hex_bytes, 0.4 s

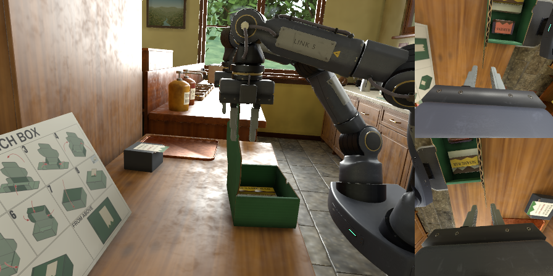R 84 168 986, 2 100 0, -100 2 -1, 30. L 87 166 657, 2 100 0, 100 -2 1, 30. Base. Camera 419, 1 26 97, 100 -5 0

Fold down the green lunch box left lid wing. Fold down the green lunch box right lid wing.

7F6836A8480980A7EFB978007F2A9B7D67F7801BA3800800800
